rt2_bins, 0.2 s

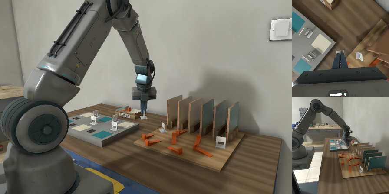R 607 111 932, 18 18 -97, 70 -71 0, 2. Base. Camera -132 -457 1202, 78 59 -21, 60 -80 -2

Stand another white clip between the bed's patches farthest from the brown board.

0 118 164 129 129 128 146 255 128 128 128
